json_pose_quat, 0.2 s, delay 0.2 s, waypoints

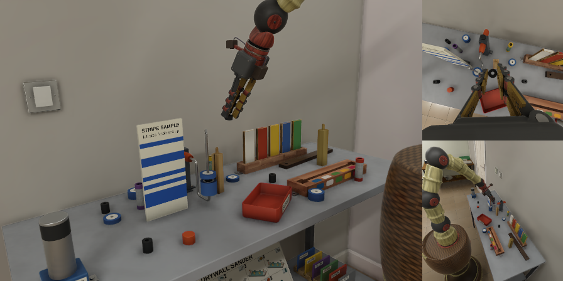R 569 220 279, 49 5 -87, 13 -99 2, 23. Camera -116 905 442, 72 -64 -25, -67 -74 -4
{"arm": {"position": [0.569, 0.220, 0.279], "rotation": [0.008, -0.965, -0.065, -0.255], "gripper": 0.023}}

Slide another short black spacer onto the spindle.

{"arm": {"position": [0.580, 0.268, 0.278], "rotation": [0.006, -0.978, -0.057, -0.201], "gripper": 0.018}}
